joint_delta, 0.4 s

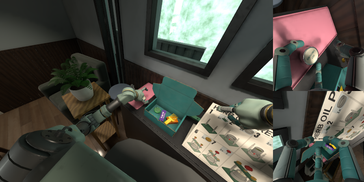R joints 96 53 -76 141 103 -111 -37, 468 -198 291, 64 9 -77, -73 40 -55, 30, tips 0 -23 147, 20 11 146, -20 11 146. L joints 25 32 -25 106 47 -76 -139, 615 234 49, 75 -17 -64, 62 -14 77, 90, tips 0 54 147, 46 -26 147, -46 -27 147. Torso joints 386. Base. Head 27 42. Camera 99 38 607, 65 34 -68, 46 -89 0

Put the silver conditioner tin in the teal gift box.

R500500500500500500500501t500500500i500501500m500500500 L494499497492491516494501t500500500i501500500m500500500 B500500500
